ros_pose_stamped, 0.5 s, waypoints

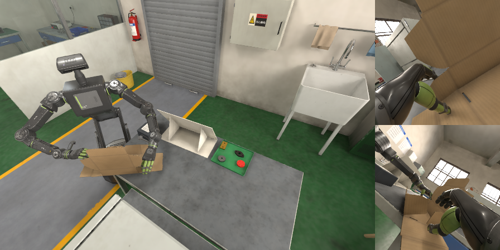R 517 -28 875, 36 71 -60, 28 53 80, 59, tips 15 10 125, 22 85 126, 4 84 126, -13 85 122, -28 88 109. L 711 280 845, 38 -40 -83, -79 34 -52, 72, tips 16 7 125, 22 -60 125, 4 -101 125, -13 -101 122, -28 -100 104. Base. Camera 1412 353 1825, -69 23 -69, 35 94 -3
right_pose: {position: {x: 0.5165, y: -0.0284, z: 0.8753}, orientation: {x: 0.213, y: 0.868, z: 0.437, w: 0.103}}
right_gripper: {position: 0.0595}
right_thumb: {thumb_x: 0.0153, thumb_y: 0.0099, thumb_z: 0.1247}
right_index: {index_x: 0.0215, index_y: 0.0845, index_z: 0.1257}
right_middle: {middle_x: 0.0040, middle_y: 0.0842, middle_z: 0.1255}
right_ring: {ring_x: -0.0125, ring_y: 0.0848, ring_z: 0.1216}
right_little: {little_x: -0.0279, little_y: 0.0882, little_z: 0.1095}
left_pose: {position: {x: 0.7114, y: 0.2804, z: 0.8445}, orientation: {x: -0.503, y: 0.815, z: -0.281, w: 0.060}}
left_gripper: {position: 0.0718}
left_thumb: {thumb_x: 0.0165, thumb_y: 0.0066, thumb_z: 0.1245}
left_index: {index_x: 0.0222, index_y: -0.0596, index_z: 0.1254}
left_middle: {middle_x: 0.0039, middle_y: -0.1009, middle_z: 0.1254}
left_ring: {ring_x: -0.0126, ring_y: -0.1014, ring_z: 0.1216}
left_little: {little_x: -0.0282, little_y: -0.1005, little_z: 0.1045}
base: {forward: 0.0000, left: 0.0000, turn_left: 0.000}

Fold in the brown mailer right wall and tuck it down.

right_pose: {position: {x: 0.4916, y: -0.1444, z: 0.8463}, orientation: {x: 0.179, y: 0.835, z: 0.509, w: 0.106}}
right_gripper: {position: 0.0702}
right_thumb: {thumb_x: 0.0154, thumb_y: 0.0038, thumb_z: 0.1245}
right_index: {index_x: 0.0215, index_y: 0.0890, index_z: 0.1255}
right_middle: {middle_x: 0.0040, middle_y: 0.0894, middle_z: 0.1253}
right_ring: {ring_x: -0.0125, ring_y: 0.0898, ring_z: 0.1214}
right_little: {little_x: -0.0276, little_y: 0.0917, little_z: 0.1084}
left_pose: {position: {x: 0.7099, y: 0.2769, z: 0.8282}, orientation: {x: -0.495, y: 0.816, z: -0.289, w: 0.067}}
left_gripper: {position: 0.0746}
left_thumb: {thumb_x: 0.0109, thumb_y: 0.0102, thumb_z: 0.1232}
left_index: {index_x: 0.0222, index_y: -0.0588, index_z: 0.1252}
left_middle: {middle_x: 0.0040, middle_y: -0.1013, middle_z: 0.1254}
left_ring: {ring_x: -0.0126, ring_y: -0.1011, ring_z: 0.1215}
left_little: {little_x: -0.0281, little_y: -0.1006, little_z: 0.1044}
base: {forward: 0.0001, left: 0.0000, turn_left: 0.000}
